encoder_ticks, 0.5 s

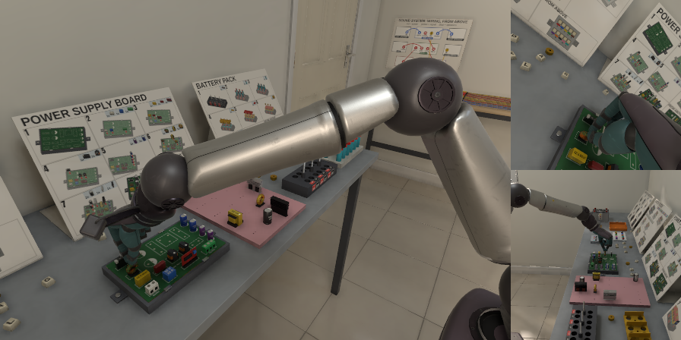R joints -18 42 27 72 -56 44 62, 640 331 842, 5 1 -100, 100 6 5, 0, tips 15 43 124, 17 54 126, 6 44 70, -10 40 62, -21 39 56. Torso joints 483. Base. Camera 182 514 1251, 58 -68 -45, -76 -65 2
1846,2523,2355,2865,1417,2552,2758,0,15,43,124,17,54,126,6,44,70,-10,40,62,-21,39,56,483,0,0,2048

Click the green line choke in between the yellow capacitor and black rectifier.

1844,2529,2350,2869,1412,2546,2765,0,16,56,119,19,40,120,6,44,64,-10,41,58,-21,41,53,482,0,0,2048
